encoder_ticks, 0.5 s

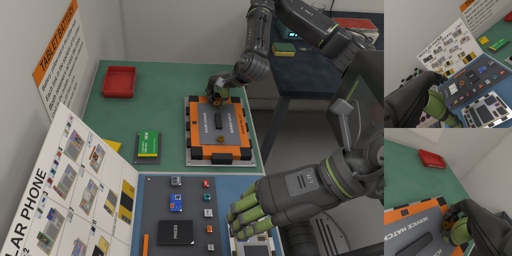R joints 111 40 -113 124 73 -100 136, 426 -212 44, 0 1 -100, 56 -83 -1, 25, tips 15 27 124, 24 67 126, 6 67 125, -10 40 66, -22 39 59. L joints 113 70 -72 118 88 -97 47, 409 297 247, 0 0 -100, -100 0 0, 96, tips 15 12 123, 21 -106 124, 4 -106 125, -13 -107 122, -28 -104 102. Torso joints 335. Base. Camera 577 536 710, -7 -68 -73, -100 3 7
3312,2507,766,3453,2881,906,3599,25,15,27,124,24,67,126,6,67,125,-10,40,66,-22,39,59,3335,2844,1231,3390,3052,949,2585,96,15,12,123,21,-106,124,4,-106,125,-13,-107,122,-28,-104,102,335,0,0,2048

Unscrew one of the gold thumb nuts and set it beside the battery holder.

3363,2366,667,3246,3194,873,3959,25,15,26,124,24,66,125,6,67,125,-10,41,65,-21,40,59,3336,2843,1232,3390,3053,947,2586,96,15,12,123,21,-106,124,4,-106,125,-13,-107,122,-28,-104,102,334,0,0,2048
